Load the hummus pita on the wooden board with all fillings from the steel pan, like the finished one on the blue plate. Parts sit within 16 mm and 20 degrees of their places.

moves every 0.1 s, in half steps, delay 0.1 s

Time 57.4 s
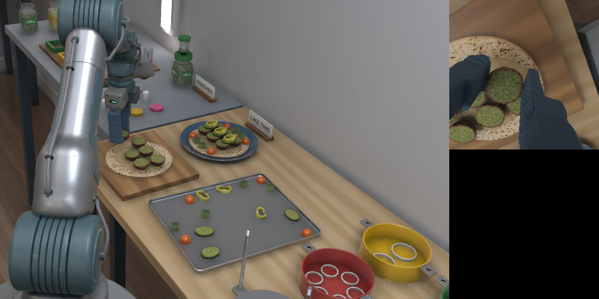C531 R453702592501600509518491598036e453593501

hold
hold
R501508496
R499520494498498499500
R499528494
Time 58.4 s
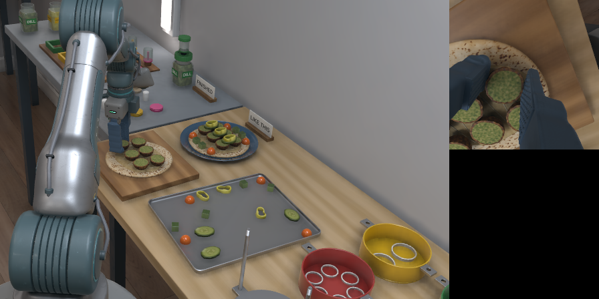C531 R453710591502600508517492598036e452596504

hold
R502498497500500500507
hold
hold
R500496497
hold
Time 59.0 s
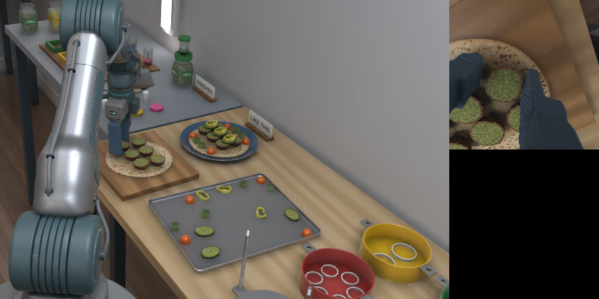C531 R453710591502600508517492598043e452596504

R498490499
R500482500
R501464498
R502448497
R508446486502498501500
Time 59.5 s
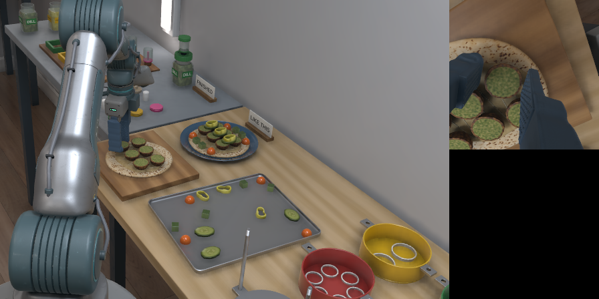C531 R453705591502600508517492598043e452593502

R517458468503494500500
R533472442503488500500
R544480421503484500500
R554490408503484500500
R556494402503484500500
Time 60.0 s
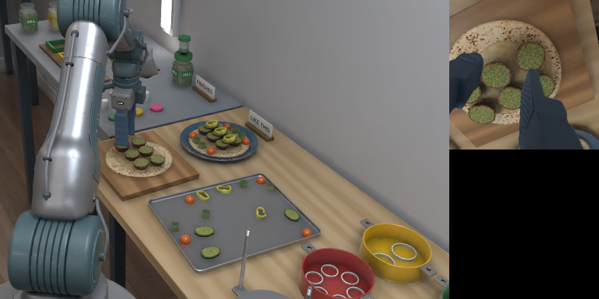C531 R461697579501599511509489599043e457581489

R557498400503484500500
R557498400503482500500
R557498400503482500500
R557496400502484501500
R557496400502484501500
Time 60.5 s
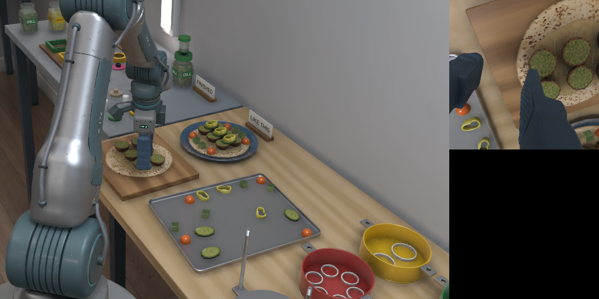C531 R475697555499599514493486599043e463570472

R557498400503484500500
R557498400503484500500
R557500400501484498500
R556508402500484500500
R555522403502482501500
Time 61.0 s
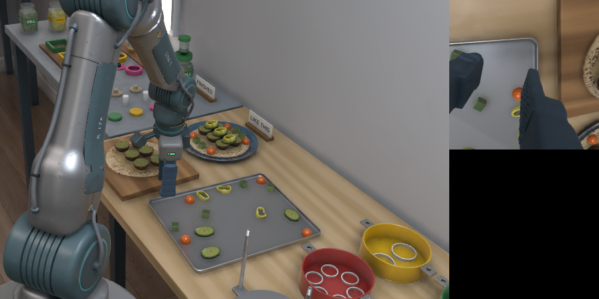C531 R489698530497599517479483596043e467564457

R549538414502484501500
R541548428503486500500
R528546449501488498500
R517534468
R506516485498496499500
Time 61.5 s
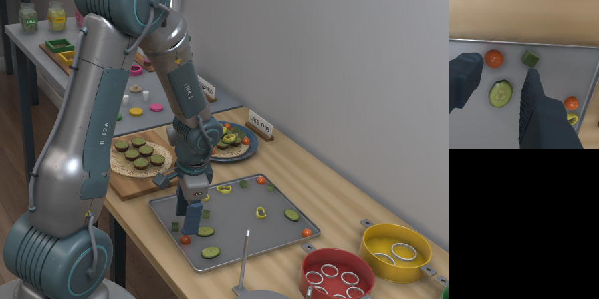C531 R500708512493598519468480592043e475565456

R500504493
hold
hold
hold
hold
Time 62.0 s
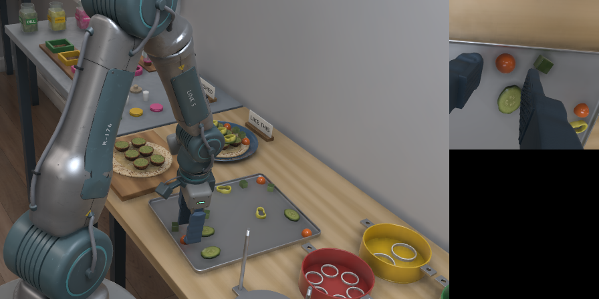C531 R500709511494598518467481592043e475566457

hold
R500500500
hold
hold
R498498499
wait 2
R498500496500494500484
R498504493500486500500
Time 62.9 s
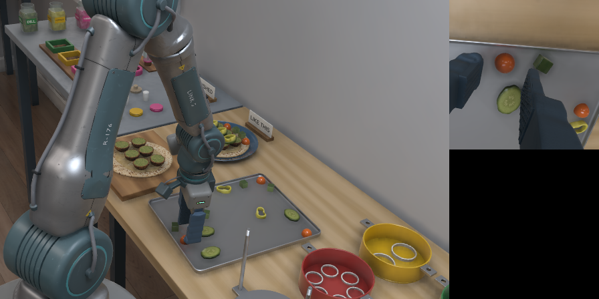C531 R500710511494598518466481592043e475566457

R497510490500482500500
R498518489500482500500
R499524492500488500500
R498526496
R500522497
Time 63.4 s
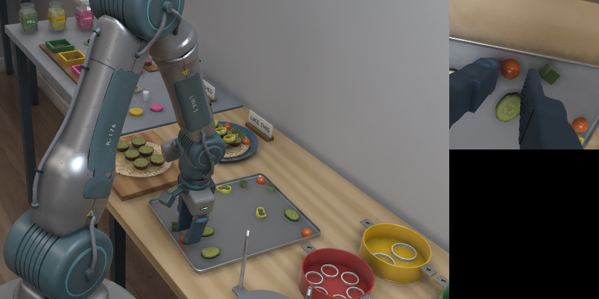C531 R500714509491598517455481587027e479568461

R501516496
hold
hold
hold
R498500499502500501491
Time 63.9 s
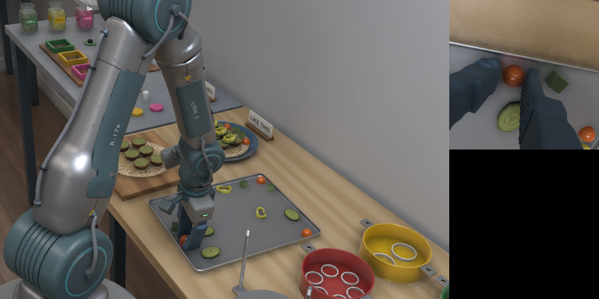C531 R500717509492598517455481587026e480569462

hold
hold
hold
R500496500500500500496
R498492499
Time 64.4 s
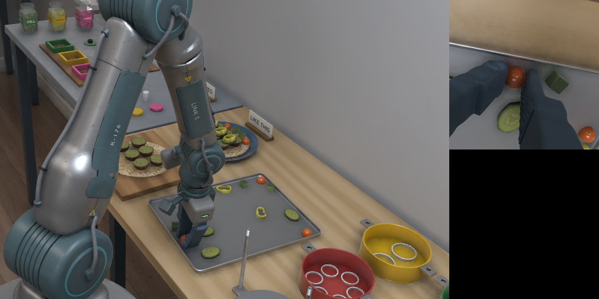C531 R500717509491598517455481587018e480569462

R498478499
R498460499
R497440508
R492426521
R484428545500498500500
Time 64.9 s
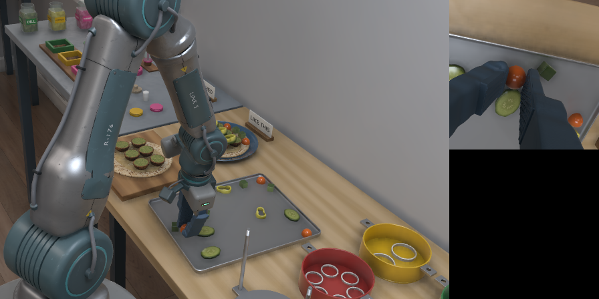C531 R500706511491598517455481587018e474565455

R475444574500496500500
R468468596500496500500
R463486607500496500500
R461496608502496501500
R461498608502496501500
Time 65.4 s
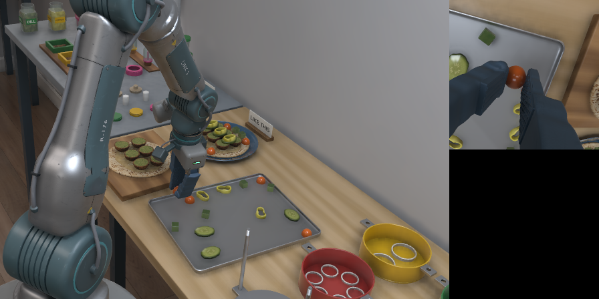C531 R492698534491598516452482586018e470567463

R463498607502496501500
R463498607502494501500
R463498610
R463498610503496500500
R463498607503496500500
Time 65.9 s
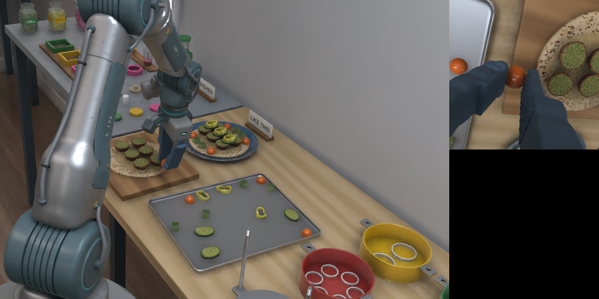C531 R483698562491598515449482584018e468575480

R463498607503496502500
R464500608503496502500
R464504608502494501500
R466510599
R471516586503496500500
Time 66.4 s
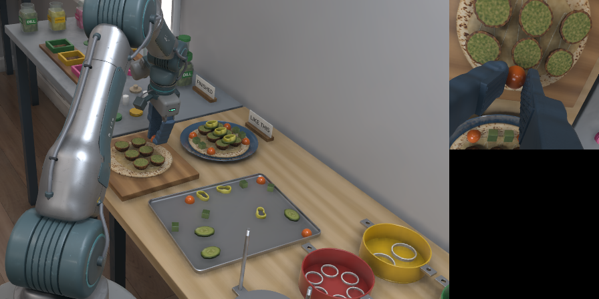C531 R473700589490598515446482582018e465589497

R479516564
R486512542504498501500
R493506522
hold
R500498500
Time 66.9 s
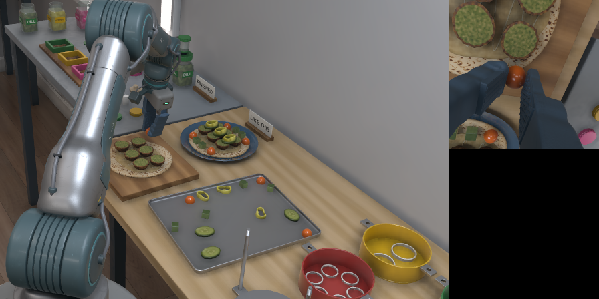C531 R470703600489598516444481581018e464597505

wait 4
R501496496
hold
hold
R502496497
hold
hold
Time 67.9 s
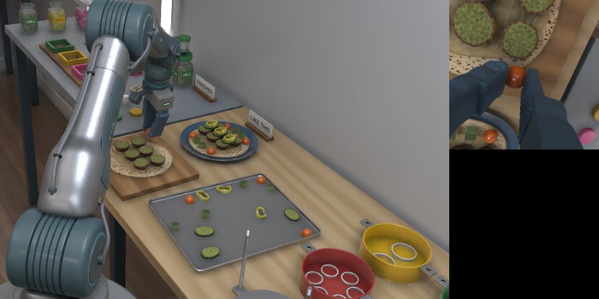C531 R470703600489598516444480581018e465597504

R500508497
R499520494
R499532494
R501530496
R500524497
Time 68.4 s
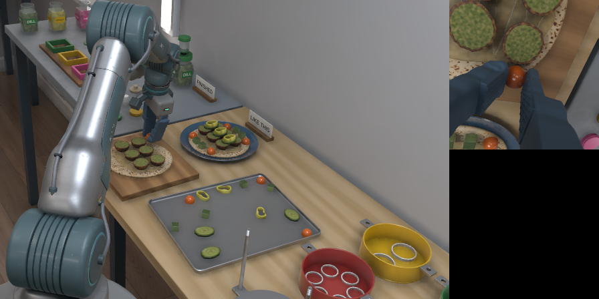C531 R470708600489598516444481581018e465599506

R501514498500500500500
hold
R500500497
hold
hold
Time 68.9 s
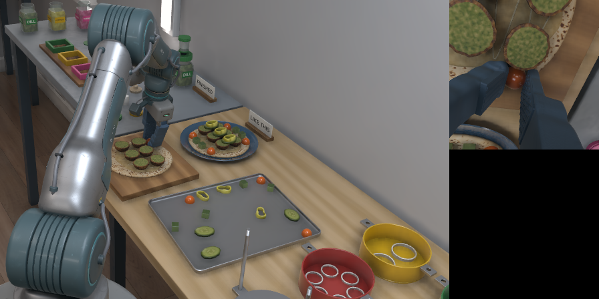C531 R470711600489598516444481581018e465600507

hold
R502496497500500500509
hold
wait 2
R500494497
R498488499
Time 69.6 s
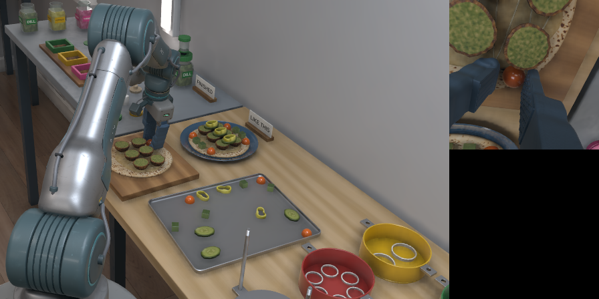C531 R470711600489598516444481581027e465600507

R498472499
R498452499
R503442490500496500500
R511450476500494500500
R523466452500490500500
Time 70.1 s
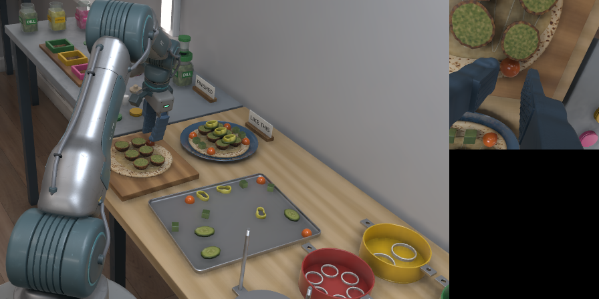C531 R470702599489598516443481580027e465595503

R536478425500484500500
R547486403500482500500
R552492394499480502500
R554496391499480502500
R554498391498480499500
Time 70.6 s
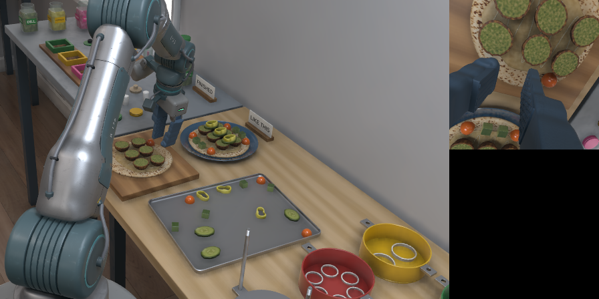C531 R481698578486598514432480571027e470583489

R554502391498482499500
R553514392498482499500
R551528398497482500500
R544540411497482500500
R533542432498484499500
